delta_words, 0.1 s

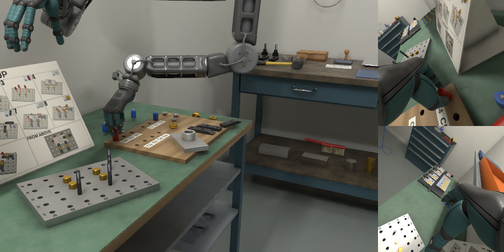R -317 101 850, 0 100 0, -38 0 -93, 96, tips 15 -12 123, 21 106 124, 4 106 125, -13 107 122. L -235 424 1188, 1 100 0, 45 0 89, 6, tips 15 -31 124, 15 -60 126, 7 -44 68, -10 -40 60. Base. Camera 471, 0 32 95, 100 -1 0

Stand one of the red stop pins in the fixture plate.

R right 0 L away 1 tipaway 0 close 6t501486496i502514495m500500497r500499497
